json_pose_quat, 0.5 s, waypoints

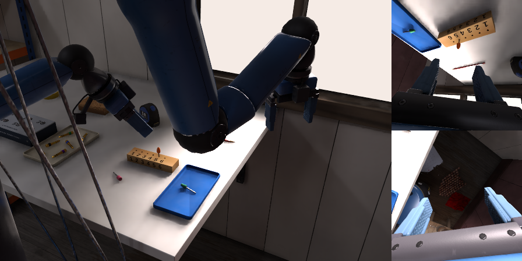R 472 -405 145, 12 -2 -99, 55 -83 8, 94. L 350 -54 132, 40 -43 -81, 71 70 -1, 60. Camera -353 -436 569, 82 28 -50, 32 -95 1
{"right": {"position": [0.472, -0.405, 0.145], "rotation": [0.027, 0.955, 0.292, 0.054], "gripper": 0.094}, "left": {"position": [0.350, -0.054, 0.132], "rotation": [0.282, 0.365, 0.879, -0.125], "gripper": 0.060}}

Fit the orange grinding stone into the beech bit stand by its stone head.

{"done": true}
